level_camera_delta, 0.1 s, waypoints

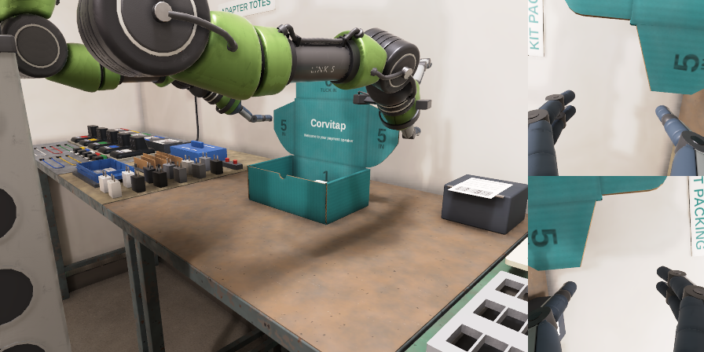R 299 56 755, 57 0 82, 0 -100 0, 111, tips 0 -65 146, 12 64 147, -12 64 147. L 6 56 1064, 86 -1 52, 0 100 0, 112, tips 0 65 146, 12 -64 147, -12 -64 147. Base. Camera 299, -1 26 97, 100 3 0

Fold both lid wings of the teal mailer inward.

R500498500500500500499t500500500i500500500m500500500 L500497500500500500499t500500500i500500500m500500500 B501500500
